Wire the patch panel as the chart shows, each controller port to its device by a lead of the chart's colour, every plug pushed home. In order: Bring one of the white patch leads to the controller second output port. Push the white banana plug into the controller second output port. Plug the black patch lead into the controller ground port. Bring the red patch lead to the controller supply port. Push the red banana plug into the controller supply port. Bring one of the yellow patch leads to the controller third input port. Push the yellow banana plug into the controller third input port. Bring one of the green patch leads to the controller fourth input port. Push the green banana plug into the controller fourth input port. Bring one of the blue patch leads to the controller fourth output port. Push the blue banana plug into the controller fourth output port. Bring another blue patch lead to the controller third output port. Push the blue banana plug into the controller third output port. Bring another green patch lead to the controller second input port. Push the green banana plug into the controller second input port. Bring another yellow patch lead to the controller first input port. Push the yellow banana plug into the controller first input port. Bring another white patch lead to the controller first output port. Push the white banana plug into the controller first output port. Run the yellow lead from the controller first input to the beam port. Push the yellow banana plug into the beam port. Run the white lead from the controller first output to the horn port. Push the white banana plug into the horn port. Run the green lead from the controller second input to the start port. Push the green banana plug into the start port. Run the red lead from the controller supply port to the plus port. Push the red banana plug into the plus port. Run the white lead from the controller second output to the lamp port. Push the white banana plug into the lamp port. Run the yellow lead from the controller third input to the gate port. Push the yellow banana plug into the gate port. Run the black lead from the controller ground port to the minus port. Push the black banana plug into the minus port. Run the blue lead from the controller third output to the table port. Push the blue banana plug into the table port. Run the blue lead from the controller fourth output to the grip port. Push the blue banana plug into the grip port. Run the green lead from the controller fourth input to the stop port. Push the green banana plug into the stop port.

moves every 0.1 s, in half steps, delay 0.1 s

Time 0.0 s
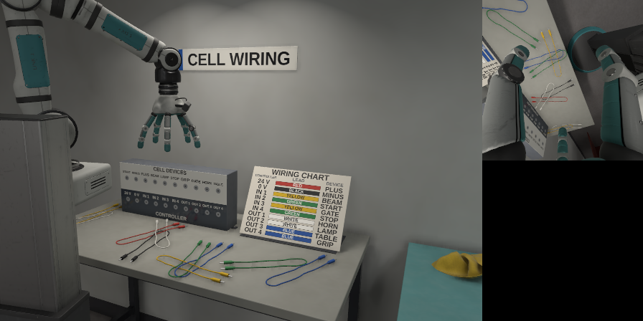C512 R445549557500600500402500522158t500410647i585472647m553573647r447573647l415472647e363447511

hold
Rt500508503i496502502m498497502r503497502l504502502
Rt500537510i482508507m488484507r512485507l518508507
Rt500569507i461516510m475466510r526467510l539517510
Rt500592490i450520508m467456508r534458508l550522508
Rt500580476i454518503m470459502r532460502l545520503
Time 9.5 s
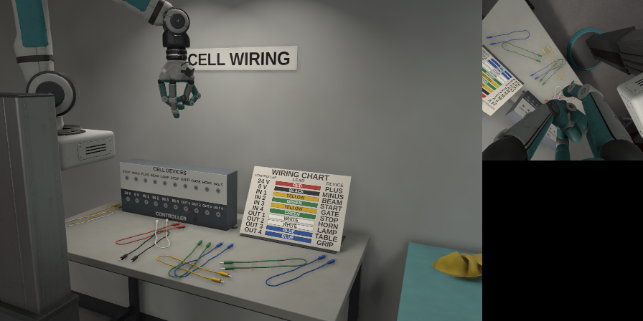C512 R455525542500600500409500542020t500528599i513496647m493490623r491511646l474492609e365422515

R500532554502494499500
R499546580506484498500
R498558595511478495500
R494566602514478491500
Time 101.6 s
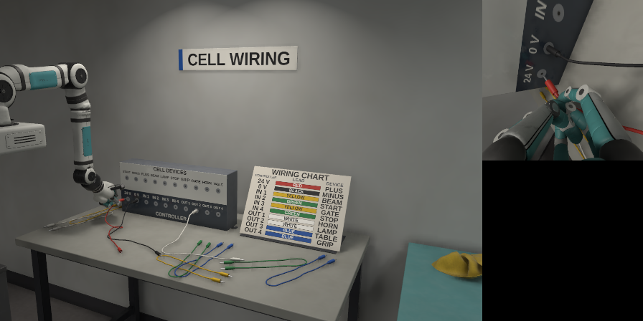C512 R356642692526568568425559469016t500529598i504497639m493489622r494501639l474492609e336498640

R512504511497486503500
R509502508497488503500
R505500503498492501500
hold
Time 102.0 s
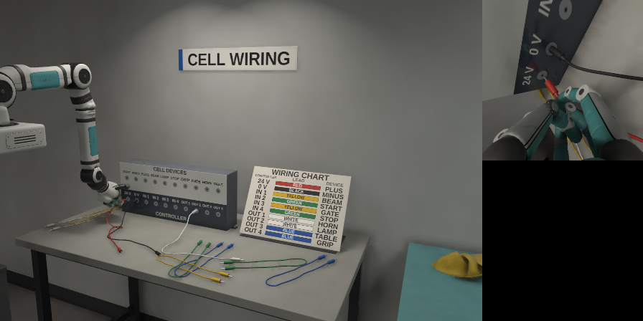C512 R358643694519570568428557461016t500528599i504497639m493489621r494501639l474492609e340498638

hold
hold
hold
hold
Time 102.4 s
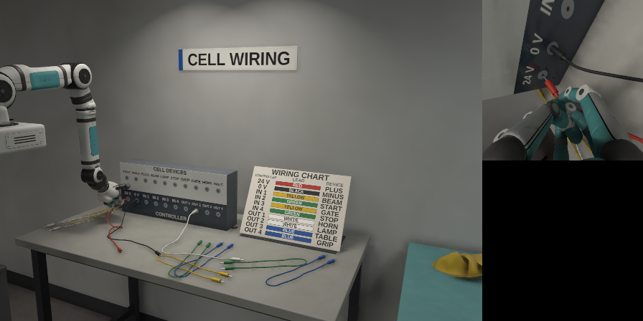C512 R357643694519570568428557461016t500529598i504497639m493489622r494501639l474492609e340498638

R502498501
R506498505
R506498505
R505498503
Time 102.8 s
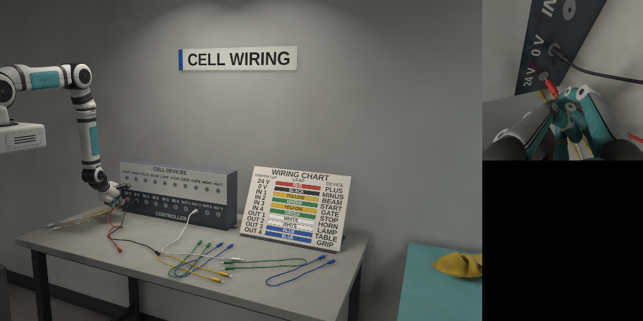C512 R358643695519570568428558461016t500528598i504497639m493489622r494501639l474492609e341498638

R507498502
R509496501
R511494507
R510492514
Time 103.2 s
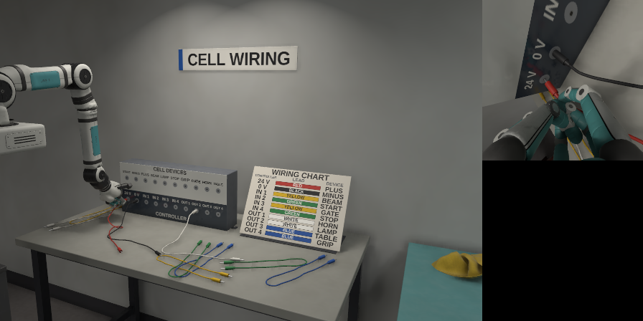C512 R360643696519571568428557460016t500529598i504498639m493489622r494502639l474492609e341498638

R509492516
R509492516
R509492516
R511492515r509492491
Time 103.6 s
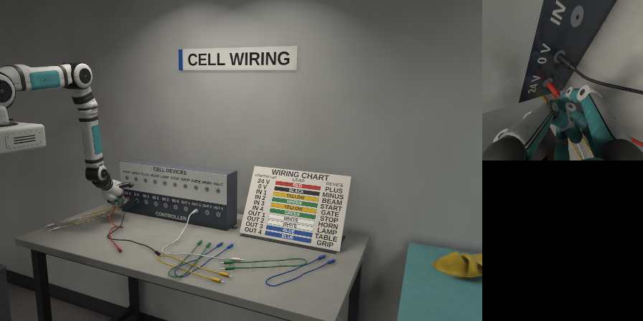C512 R360642698519571568428557460016t500528598i505500639m493489622r495504639l474492609e341498638

R509494516
R508496519i488502491
Rr509491491
R507496510
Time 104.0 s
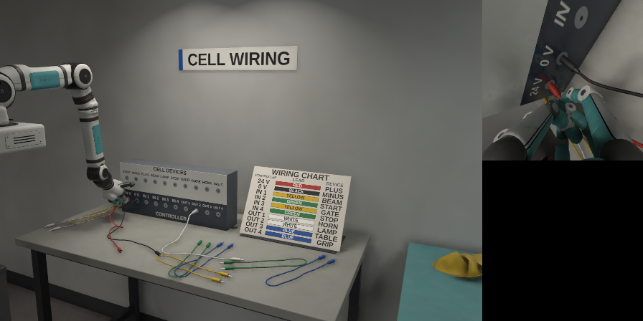C512 R361643700518571568428557460016t500528598i505501639m493489622r496505639l474492609e341498638

R507496508i488501491
R506496505
R501498498
R496500489
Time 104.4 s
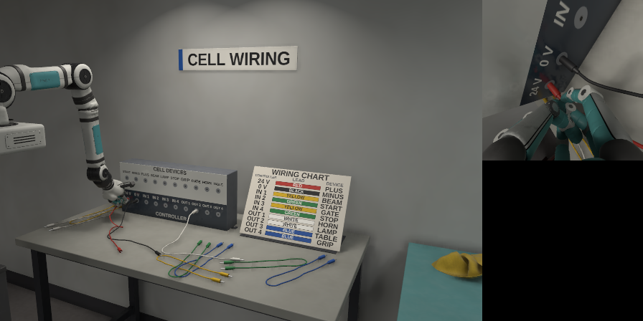C512 R361643699519571568428557460016t500529598i506501638m493489622r496505639l474492609e342499638

R497500490
Ri489503491
hold
hold
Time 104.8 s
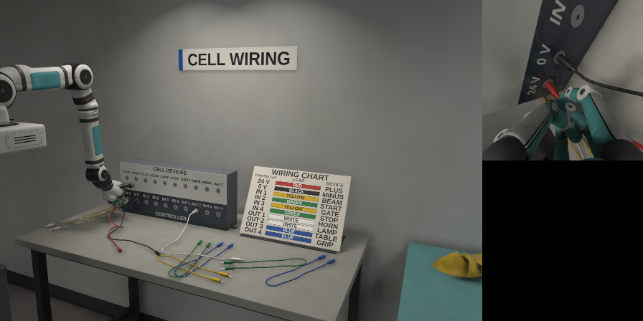C512 R361643699519570568428557461016t500528598i504498638m493489622r494502639l474492609e341499638

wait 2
Ri505499504r502503503
Rr500505504
Ri505499504r500506504
Ri503499503r499506504
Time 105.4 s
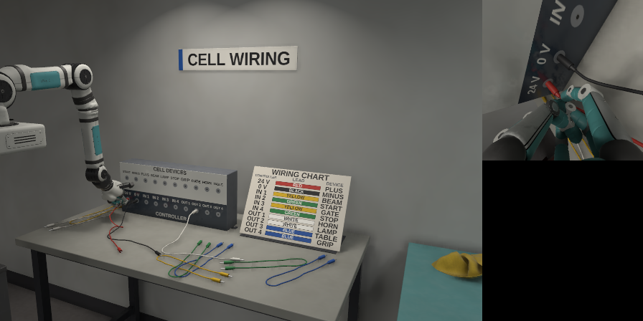C512 R360643698519570568428558461017t500528598i509498642m493489622r494504641l474492609e341499638

Ri502499503
Ri502499503r498505504
Ri503499503r498506504
Ri502499502
Rr498506504
hold
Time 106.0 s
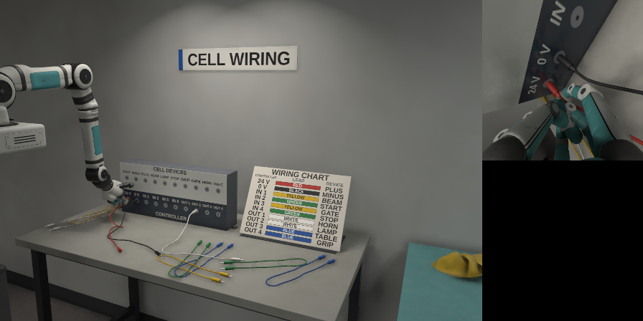C512 R361643698519570568428558461017t500529598i513496646m493489622r493506643l474492609e341499638

hold
R500478485
R505458469500502500500
R527454444500508500500
R549462422500514500500
